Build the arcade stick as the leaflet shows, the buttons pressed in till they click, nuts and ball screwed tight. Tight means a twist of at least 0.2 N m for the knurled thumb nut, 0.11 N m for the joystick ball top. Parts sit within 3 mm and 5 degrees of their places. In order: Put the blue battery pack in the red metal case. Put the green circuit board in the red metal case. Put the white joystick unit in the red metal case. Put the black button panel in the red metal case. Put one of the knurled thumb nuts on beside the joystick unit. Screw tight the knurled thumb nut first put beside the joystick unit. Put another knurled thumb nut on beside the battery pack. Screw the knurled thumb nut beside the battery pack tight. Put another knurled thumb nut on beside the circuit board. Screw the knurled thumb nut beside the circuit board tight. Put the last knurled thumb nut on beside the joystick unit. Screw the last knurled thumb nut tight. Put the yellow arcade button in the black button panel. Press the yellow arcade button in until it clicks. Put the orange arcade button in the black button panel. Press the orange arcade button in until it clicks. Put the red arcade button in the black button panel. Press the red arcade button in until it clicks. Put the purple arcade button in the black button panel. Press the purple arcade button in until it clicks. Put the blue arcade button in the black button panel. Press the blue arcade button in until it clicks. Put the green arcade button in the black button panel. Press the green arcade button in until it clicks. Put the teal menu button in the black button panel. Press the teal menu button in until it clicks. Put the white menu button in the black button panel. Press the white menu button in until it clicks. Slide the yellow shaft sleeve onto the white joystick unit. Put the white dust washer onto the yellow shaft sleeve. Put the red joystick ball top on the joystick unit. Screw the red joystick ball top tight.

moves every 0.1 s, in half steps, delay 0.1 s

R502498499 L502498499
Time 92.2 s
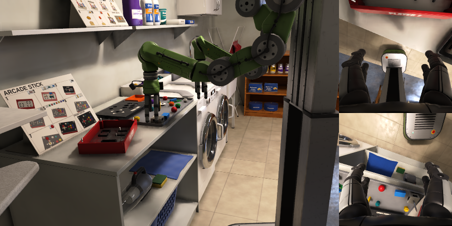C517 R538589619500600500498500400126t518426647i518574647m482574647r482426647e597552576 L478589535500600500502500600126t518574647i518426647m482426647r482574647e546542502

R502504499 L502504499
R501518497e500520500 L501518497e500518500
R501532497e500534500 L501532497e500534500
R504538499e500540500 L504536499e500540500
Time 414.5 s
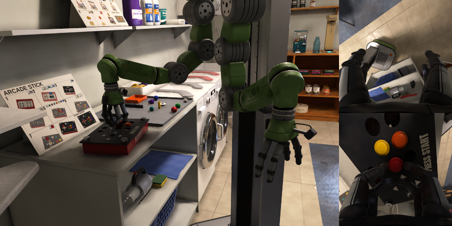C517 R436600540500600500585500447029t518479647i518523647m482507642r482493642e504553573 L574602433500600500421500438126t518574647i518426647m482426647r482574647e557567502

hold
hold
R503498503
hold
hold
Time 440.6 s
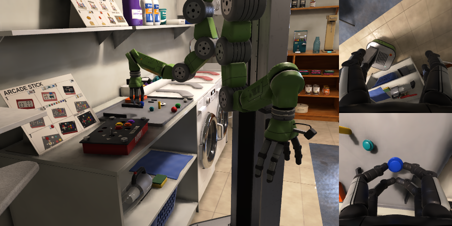C517 R449601628500600502472501404029t518478647i518523647m482507642r482493642e516556595 L574602433500600500421500438126t518574647i518426647m482426647r482574647e557568502

R472490370497540499500
R472490370497540499500
R473490368498542501500
R471488368496540501500
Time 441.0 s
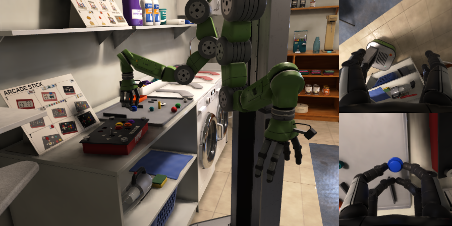C517 R442599600500600502444502417029t518478647i518523647m482507642r482493642e516558589 L574602433500600500421500438126t518574647i518426647m482426647r482574647e557568502

R472488372496540501500
R474488378498538501500
R479498397498530501500
R485512427496520501500
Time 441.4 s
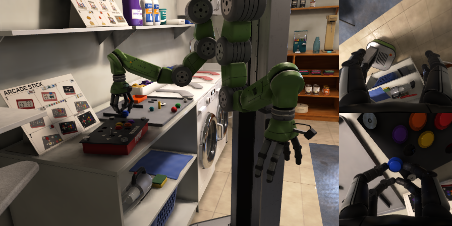C517 R437598575500600502424501435029t518478647i518523647m482507642r482493642e510558584 L574602433500600500421500438126t518574647i518426647m482426647r482574647e557568502

R494516460496510501500
R499508485
hold
hold
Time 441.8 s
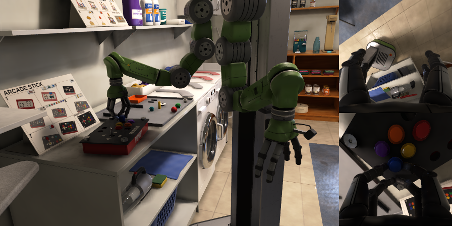C517 R436600569500600500421500438029t518478647i518523647m482507642r482493642e509559582 L574602433500600500421500438126t518574647i518426647m482426647r482574647e557568502

hold
hold
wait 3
R503500503
hold
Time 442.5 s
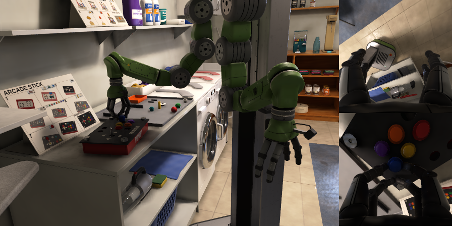C517 R436600569500600500421500438029t518478647i518523647m482507642r482493642e509560582 L574602433500600500421500438126t518574647i518426647m482426647r482574647e557568502

hold
Re500486500
hold
R503502501
